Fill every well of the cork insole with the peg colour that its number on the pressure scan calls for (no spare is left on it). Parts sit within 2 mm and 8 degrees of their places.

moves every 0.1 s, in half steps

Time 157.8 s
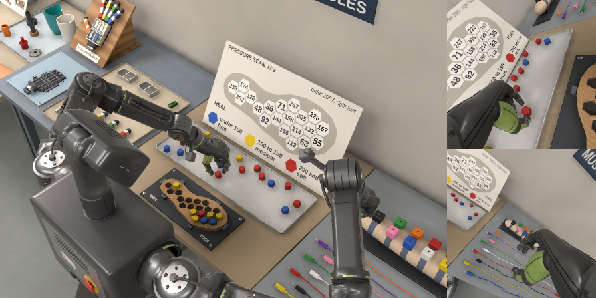C545 R559753443486598490570518569038t515521624i524573625m506573625r490540566l479539559e542732361 L482835555500600500401500484014t515474624i515434626m506456574r490459566l479461559e394746549

L499506499t500496500i501507500
Lt500496500i501507500
Lt500499500i500503499
Lt500496499i500506498m500500498r500500499l500500499
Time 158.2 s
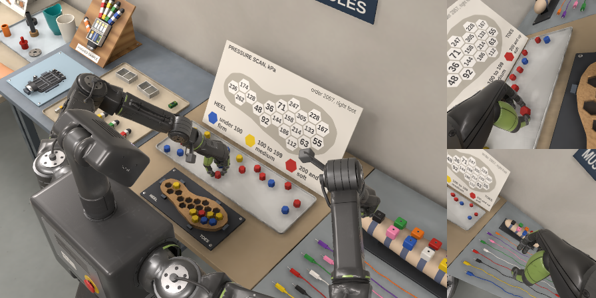C545 R558753443486598490570518569038t515521624i524573625m506573625r490540566l479539559e542732361 L482836555500600500401500484009t515472625i516439626m506456574r490459566l479461559e394746549

Lm500500497r500500497l500500497
Lt501493498i501506498
L499496499i501506499m500500497r499500497
L499484499m500500497r499500497l501499498
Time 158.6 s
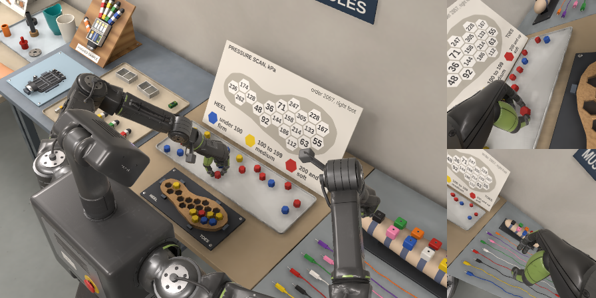C545 R559753443486598490570518569038t515521624i524573625m506573625r490540566l479539559e542732361 L482836555500600500401500484008t515471624i516440626m506456572r491459563l478461557e394746549

L497468497
L497460489500502500500
L498460476500506500500
L497468458500512500500
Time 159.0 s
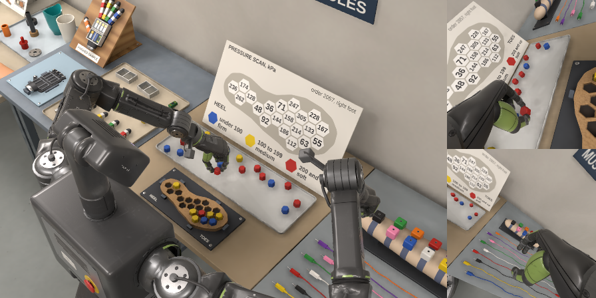C545 R558753443486598490570518569038t515521624i524573625m506573625r490540566l479539559e542732361 L482829552500600500401500486008t515471624i516440626m506456569r490459561l479460555e392743549

L496478441500516500500
L498490425500520500500e503492500
L498496417500524500500e511496500
L498498414500526500500e517502500
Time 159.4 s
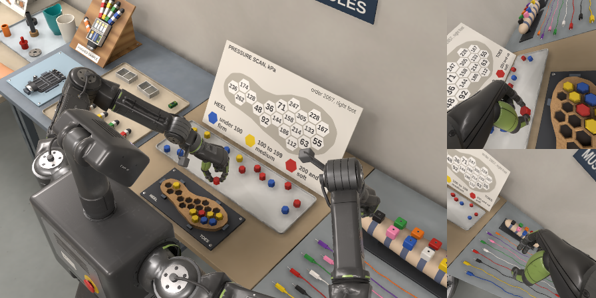C545 R558753443486598490570518569038t515521624i524573625m506573625r490540566l479539559e542732361 L482826537500600500400500501008t515471624i516440626m506456569r490459561l479460555e392741549

L498500414500526500500e516504501
L499500421499522499500e520504500
L498502434497518500500e521508498
L495504451499514501500e518508498
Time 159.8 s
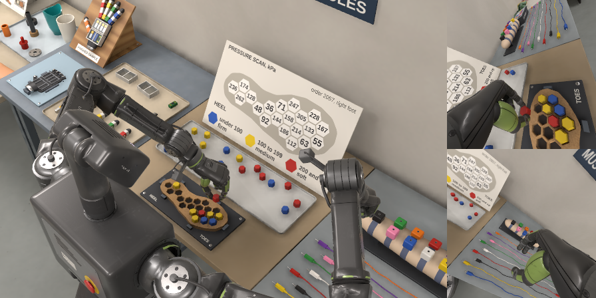C545 R559753443486598489570518569038t515521624i524573625m506573625r490540566l479539559e542732361 L482826522500600500401500516008t515471624i516440626m506456569r490459561l479460555e395742549

L497508469500510500500e511506500
L498512484
L497514494
L497514500
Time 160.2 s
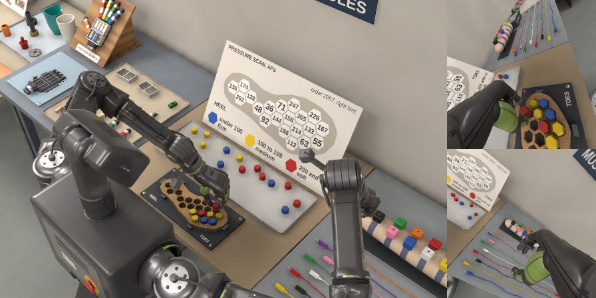C545 R559753443486598490570518569038t515521624i524573625m506573625r490540566l479539559e542732361 L482829516500600500403500522008t515471624i516440626m506456569r490459561l479460555e397744549

L497510500
L499506499
hold
L497500500
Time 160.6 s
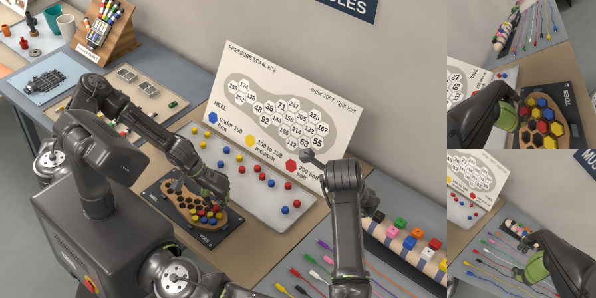C545 R559753443486598490570518569038t515521624i524573625m506573625r490540566l479539559e542732361 L482831516500600500403500522008t515471624i516440626m506456569r490459561l479460555e397746549

hold
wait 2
L497506500
L499512501
L500508500500498500500
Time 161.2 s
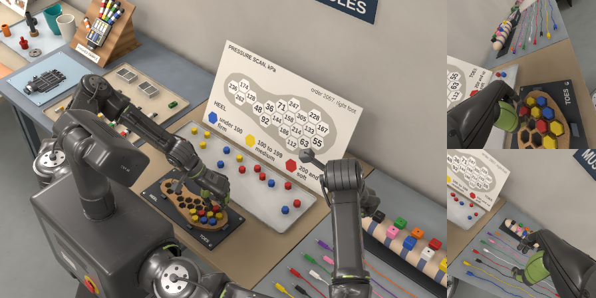C545 R559753443486598490570518569038t515521624i524573625m506573625r490540566l479539559e542732361 L482833516500600500402500522008t515471624i516440626m506456569r490459561l479460555e398747549

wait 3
Lt500497500i500503499
Lt501500500i500501500
Lt500502500i500498500
Lt500504500i500496500
Lt500509500i499487499m500500501r500500501l500500501
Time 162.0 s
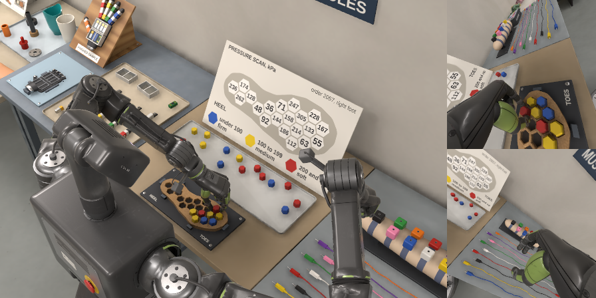C545 R559753443486598490570518569038t515521624i524573625m506573625r490540566l479539559e542732361 L482833516500600500402500521011t515473624i516439626m506456569r490459561l479460555e398747549

Lt500507500m500500502r500500502l500500502
Lt500501500i499493499m500501503r500500503
Li500499500m500501503l500500502
Lm500500502r500500502l500500502
Li500501500m500500502r500500502
L500496500
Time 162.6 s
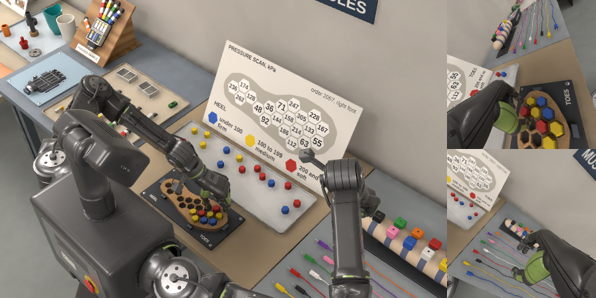C545 R559753443486598490570518569038t515521624i524573625m506573625r490540566l479539559e542732361 L482833516500600500402500521020t515477625i515428626m507457573r490459564l478460558e398748549

L499482499l501501501
L493470502r500500501
L472476512
L454490516
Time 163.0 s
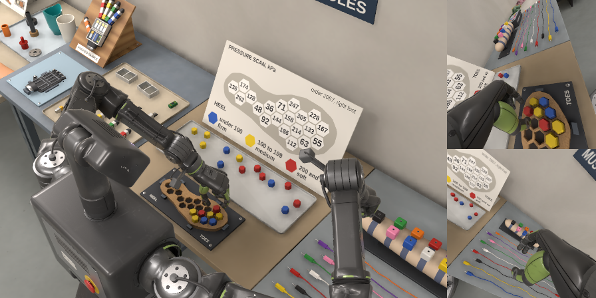C545 R559753443485598490570518569038t515521624i524573625m506573625r490540566l479539559e542732361 L480829517500600500402500521019t515477625i515429625m507457574r490460566l479461559e395744549

L462500513
L484504504
L497508500500502500500
L501512499
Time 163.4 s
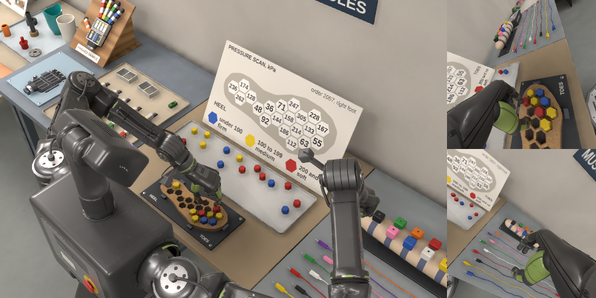C545 R558753443486598490570518569038t515521624i524573625m506573625r490540566l479539559e542732361 L475829519500600500402500521019t515477625i515429625m507457574r490460566l479461559e390744549

L500516497
L497520497
L496522499
L497522500
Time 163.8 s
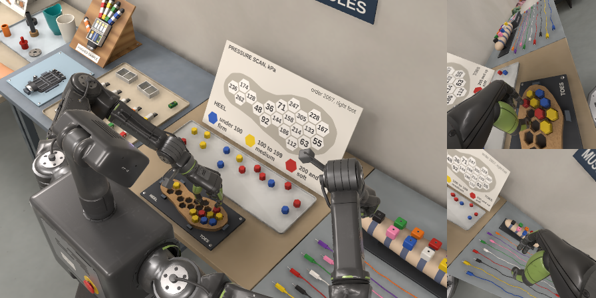C545 R558753443486598490570518569038t515521624i524573625m506573625r490540566l479539559e542732361 L476831519502600500403502522018t515477625i515432624m507457574r490460566l479461559e391746549

L494522500
Li500495502
Li500493502
Li500492503
L490518502i500491503
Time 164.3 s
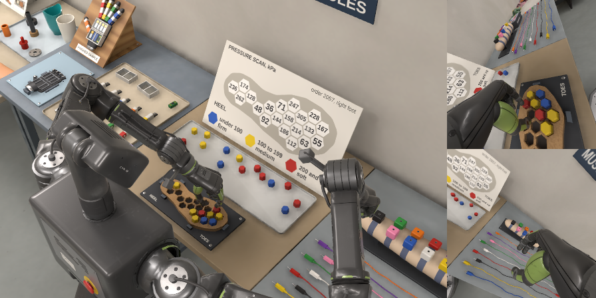C545 R558753443486598490570518569038t515521624i524573625m506573625r490540566l479539559e542732361 L477831519503600500403502522016t515477625i516434624m507457574r490460566l479461559e391746549

L490502502i499490503
L493488502500498506500i499489502e504480501
L503484511500496503500i499491501
L510484524501492501500i500500499
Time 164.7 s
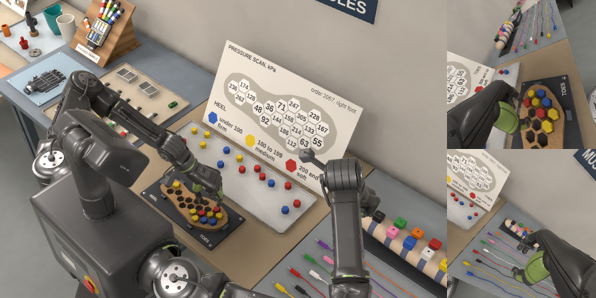C545 R559753443486598489570518569038t515521624i524573625m506573625r490540566l479539559e542732361 L476829520500600500402501521022t515477625i515424627m507457574r490460566l479461559e391743549

L518488545501484501500i500505499
L526492565500478500500
L534496580500474500500i500504499
L539498591500470500500e528496500
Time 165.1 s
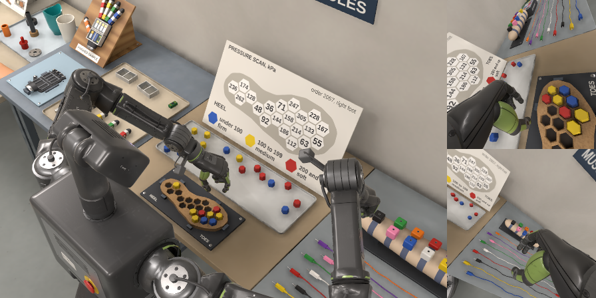C545 R558753443486598490570518569038t515521624i524573625m506573625r490540566l479539559e542732361 L482828533500600500400500506020t515477625i515428626m507457574r490460566l479461559e394742549

L541500596501468499500e535496501
L541498596501466499500e538506495
L539498594503468500500e542510497
L539498594501468501500
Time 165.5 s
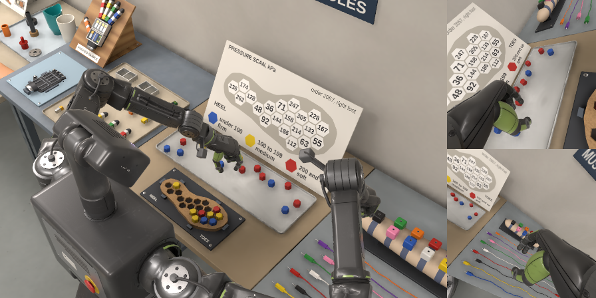C545 R559753443486598490570518569038t515521624i524573625m506573625r490540566l479539559e542732361 L491828554500600500402500481019t515477625i515430625m507457574r490460566l479461559e401742548

L536500586500472500500
L531506572501476499500
L522514552501482499500
L515516534501488499500
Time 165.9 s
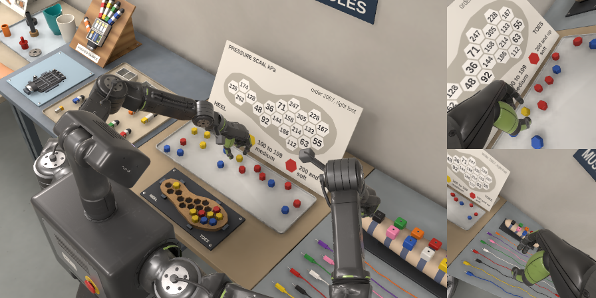C545 R559753443486598490570518569038t515521624i524573625m506573625r490540566l479539559e542732361 L499830570500600499407500464019t515477625i515430625m507457574r490460566l479461559e410747547

L504512518503494500500
hold
hold
hold
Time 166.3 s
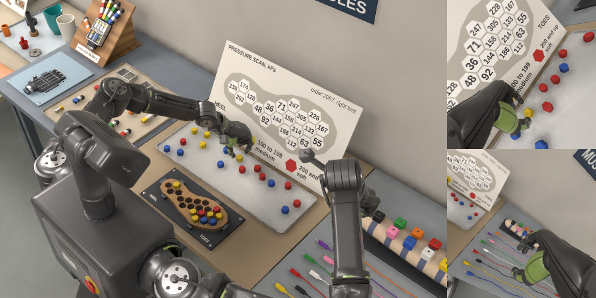C545 R559753443486598490570518569038t515521624i524573625m506573625r490540566l479539559e542732361 L500831573500600500408500461019t515477625i515430625m507457574r490460566l479461559e412748546

L496514499500496500500t500495500i500504500
L496528499500492500500
L497522497t500495500i500504500
Lt500495500i500504500
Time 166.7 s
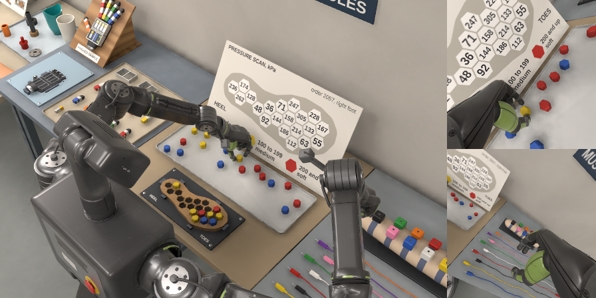C545 R559753443486598490570518569038t515521624i524573625m506573625r490540566l479539559e542732361 L499836573500600500409500458013t515472625i515433625m507457574r490460566l479461559e413750546

Lt500495500i500504500
Li500504500
Lt500495500i500504500
Lt500497499i500502499
Lt500496499i500504499m500500498r500500498l500500498
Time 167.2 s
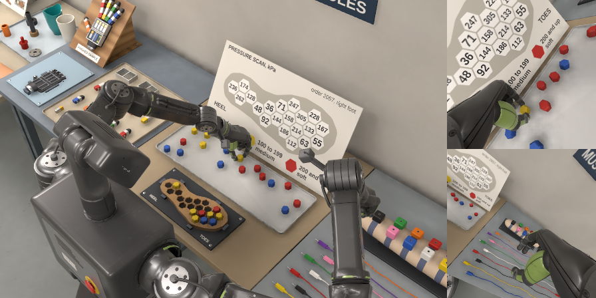C545 R559753443486598490570518569038t515521624i524573625m506573625r490540566l479539559e542732361 L499836572500600500409500458007t515468625i515436626m507457574r490460566l479461559e413750546

L496496499t501494498i501506498m500500497r500500497
L496484499t500494499i501506499m500500497l500500497e500486500
L496468499m500500497r500500497
L493458487500504497500
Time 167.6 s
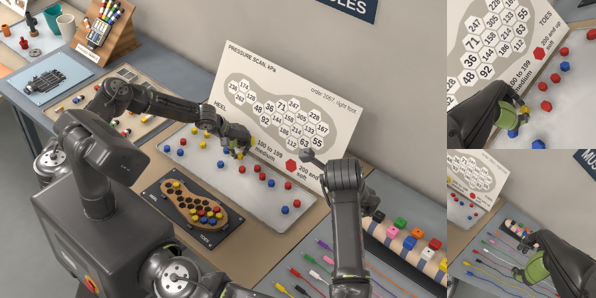C545 R559752443486598490570518569038t515521624i524573625m506573625r490540566l479539559e542731360 L499832573500600500409500458006t515468625i515437625m507457571r490460563l478461557e412747546

L481462471500508500500m500500498r500499498l500499498
L470468454500516500500
L458480434500524500500
L449492417500530500500e451482508
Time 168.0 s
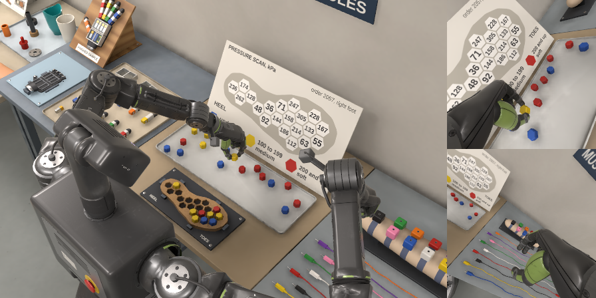C545 R559753443486598490570518569038t515521624i524573625m506573625r490540566l479539559e542732360 L495826565500600501406500466006t515468625i515437626m507457569r490459561l478460555e403742548

Re500496503 L445496407497532500500e453484505
L444498403497534500500e449490503
L441500403499536501500e451496502
Re503502506 L442498405500536500500e459494499
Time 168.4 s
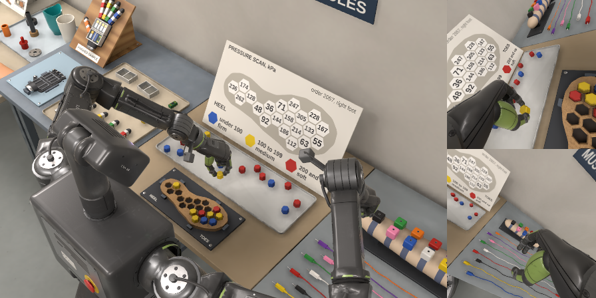C545 R558752443486598490570518569038t515521624i524573625m506573625r490540566l479539559e542730360 L482825543500600500400500494006t515468625i515437626m507457569r490459561l478460555e392740549

L444502406500534500500
L449502412499530501500e465512499
L457500424497526500500e472514498
L465506444497520500500e482508499
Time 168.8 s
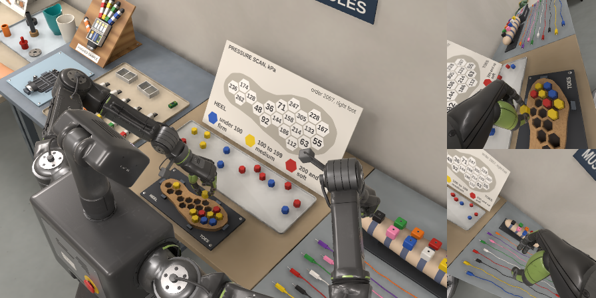C545 R558753443486598490570518569038t515521624i524573625m506573625r490540566l479539559e542732361 L471826524500600500401500517006t515468625i515437626m507457569r490459561l478460555e384742549

L478508465500514500500e496508499
L490514482
L496520493499502501500
L499520499
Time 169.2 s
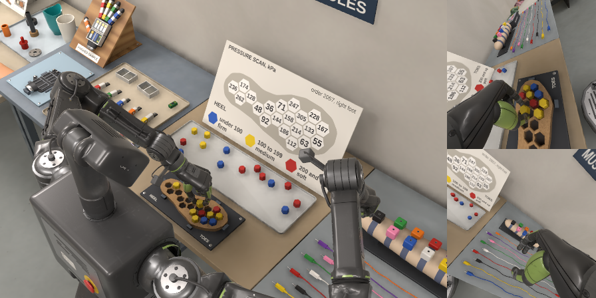C545 R559753443486598490570518569038t515521624i524573625m506573625r490540566l479539559e542731361 L468829519500600500403500523006t515468625i515437626m507457569r490459561l478460555e383744548

L497516500
L497508500
L497504500
hold
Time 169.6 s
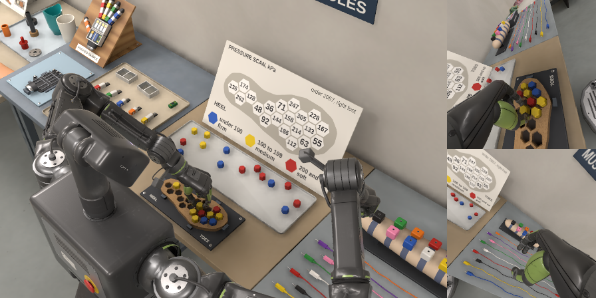C545 R559753443486598489570518569038t515521624i524573625m506573625r490540566l479539559e542731361 L468832519500600500403500523006t515468625i515437626m507457569r490459561l478460555e384746548

L500500500
Lt501494498
hold
Lt501495499i500503499
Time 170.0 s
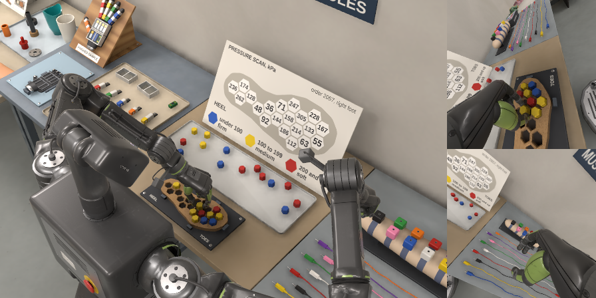C545 R558753443486598490570518569038t515521624i524573625m506573625r490540566l479539559e542731361 L468832519500600500403500523007t515468625i515437625m507457569r490459561l478460555e384746548

L496502499501502499500t500498500i500501500
Lt500501500i500499500
L496502499t500503500i500496500
Lt500505500i500495500
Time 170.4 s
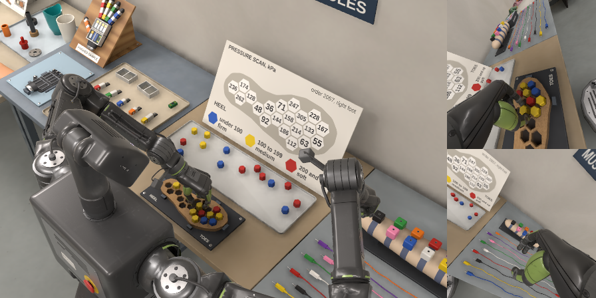C545 R558753443486598490570518569038t515521624i524573625m506573625r490540566l479539559e542731361 L468833519500600501403500524008t515470625i515436626m507457569r490459561l478460555e384746548

Lt500509500i500491500m500500502r500500502l500500502
Lt500506499i500495500m500501503r500501503
Lm500501503l500500502
Lm499500503r500501503l500500502
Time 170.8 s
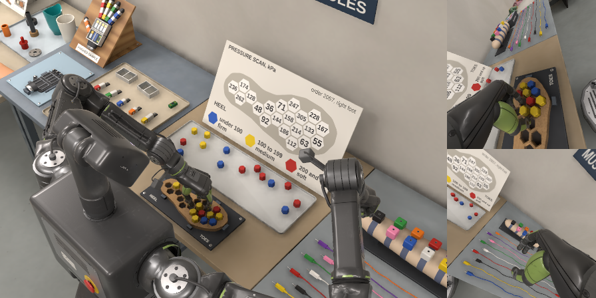C545 R559753443486598490570518569038t515521624i524573625m506573625r490540566l479539559e542731361 L468833519500600500403500524019t515477624i515429625m507458572r490460564l478460557e384746548

Lm499499503r500500502
Lm500499502r500500502
L497496500l501500501
L497482500
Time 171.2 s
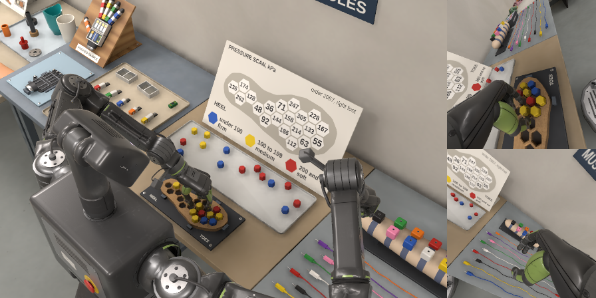C545 R559753443486598490570518569038t515521624i524573625m506573625r490540566l479539559e542731361 L468832519500600500403500524020t515477624i516429625m506457574r490460566l478460558e383746548

L494468500
L476476510l500501501
L459490519e457496492
L469500515e463502495
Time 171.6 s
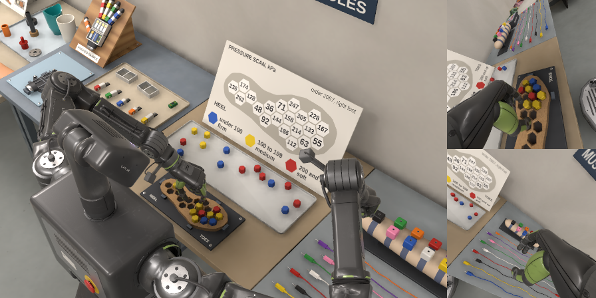C545 R559753443486598490570518569038t515521624i524573625m506573625r490540566l479539559e542732361 L463828522500600501403500524020t515477624i516429625m507457574r490460566l478461559e377743548

L487504504e490502499
L497508500499502501500e504502501
L501512499
L500516497500500500500
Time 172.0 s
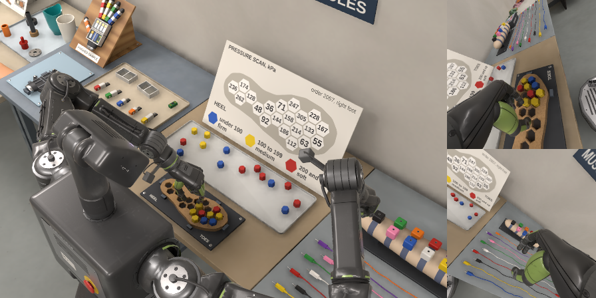C545 R559753443486598490570518569038t515521624i524573625m506573625r490540566l479539559e542732361 L463830522501600500403501525019t515477624i516431625m507457574r490460566l478461560e376744547

L497520497
L496522499i499498501
L497522497i499497501
Li499495501
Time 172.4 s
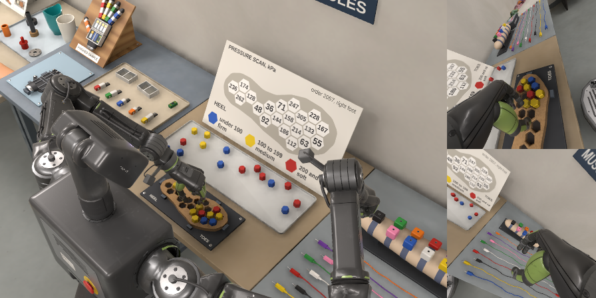C545 R558753442486598490570517569038t515521624i524573625m506573625r490540566l479539559e542732361 L464831522502600500403502524017t515477624i515435624m507457574r490460566l478461560e377746547

Li499493502
L492520500i499492502
Li499490502
L492518500
L492502500i499488503
L493486502i499488503
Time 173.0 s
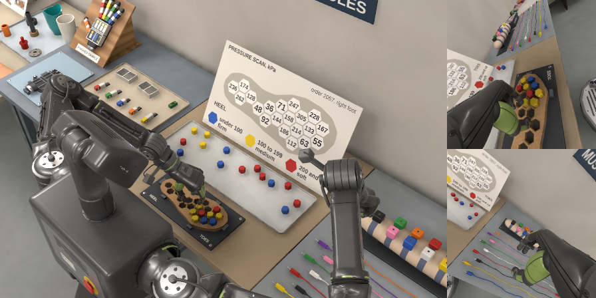C545 R558753443486598490570518569038t515521624i524573625m506573625r490540566l479539559e542732361 L463831522501600500403501524021t515477624i515427626m507457574r490460566l478461560e376745547

L499482510500496503500i499490502
L500484523501490501500i500501499
L502490541500482500500i500506499
L504492559500476500500
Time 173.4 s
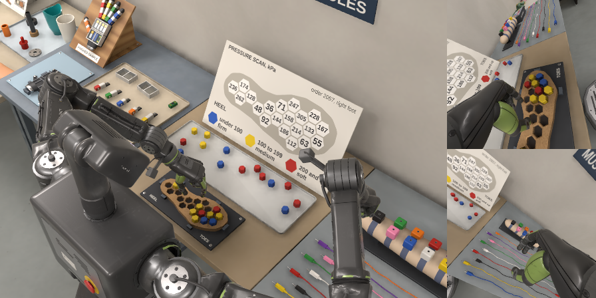C545 R559753443486598490570518569038t515521624i524573625m506573625r490540566l479539559e542732361 L463828529500600500401500515021t515478624i514426626m507457574r490460566l478461560e375744547

L504496573500470500500i500504499
L504498582500466500500t500499500
L507498585500466500500e507498501
L507498585501466501500
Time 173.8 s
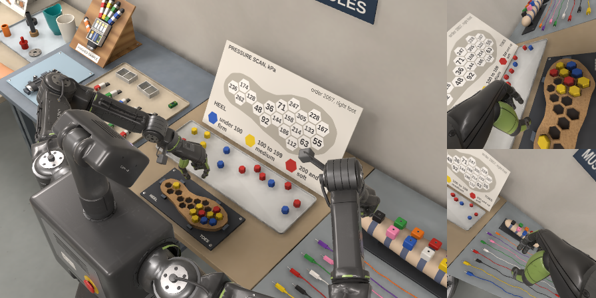C545 R558753443486598490570518569038t515521624i524573625m506573625r490540566l479539559e542732361 L465828547500600499401500490019t515477624i515429625m507457574r490460566l478461560e374744547

L507498585503466500500
L507498585501466499500
L505498586500464500500
L504500585501464501500
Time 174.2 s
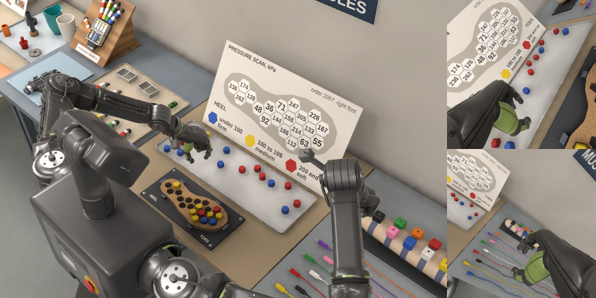C545 R558753443486598490570518569038t515521624i524573625m506573625r490540566l479539559e542732361 L466828566500600499407500464019t515477624i515429625m507457574r490460566l478461560e376745547

L507498585503466500500
L508498583501466499500e534500505
L505502575500470500500e533500504
L504506565503474500500
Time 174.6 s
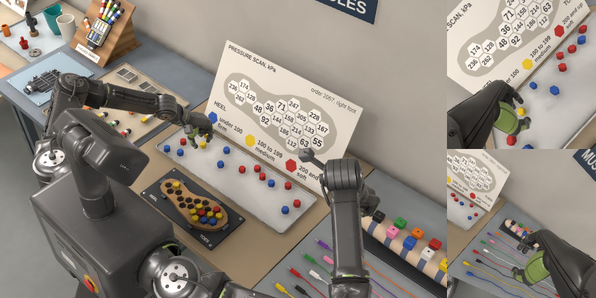C545 R559753443486598490570518569038t515521624i524573625m506573625r490540566l479539559e542731360 L468829584500600499418500443019t515477624i515429625m507457574r490460566l478461560e382745548

L502516547501480501500
L502514530501486499500
L499510513
hold
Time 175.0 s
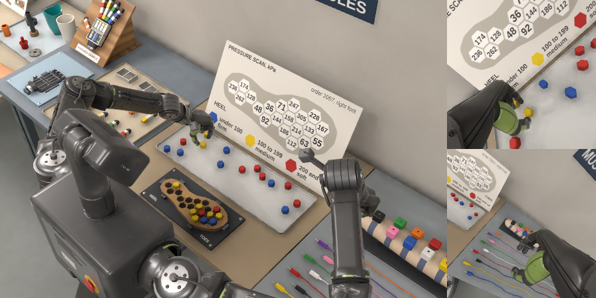C545 R558753443486598489570518569038t515521624i524573625m506573625r490540566l479539559e542732360 L468831589501600500423500436019t515477624i515429625m507457574r490460566l478461560e386748549

L499498499
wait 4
L500498497
hold
hold
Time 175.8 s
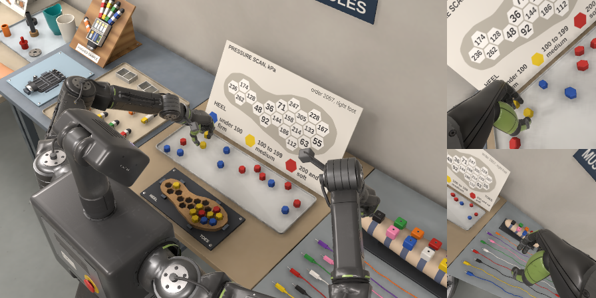C545 R558753443486598490570518569038t515521624i524573625m506573625r490540566l479539559e542732360 L469831589501600500423500436019t515477624i515429625m507457574r490460566l478461560e387748549

hold
L496514499500502500500t500497500i500504500
L496528499
L496520499500502500500t500496500i500504500
L499504499t500497500i500504500
